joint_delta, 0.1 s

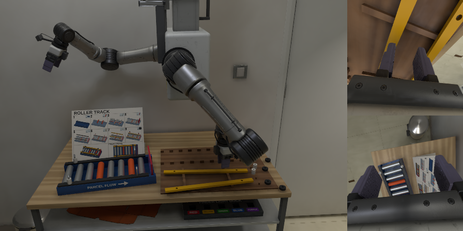R joints 77 18 -52 90 48 -107 52, 635 -90 540, 50 0 -87, 0 -100 0, 94. L joints -44 35 -77 121 -37 -80 -84, -169 110 86, 0 0 -100, -19 98 0, 34. Torso joints 520. Base. Camera 95 1270 810, -2 -93 -37, -100 4 -3

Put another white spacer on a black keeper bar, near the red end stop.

L467483478426444535558500 B500500500
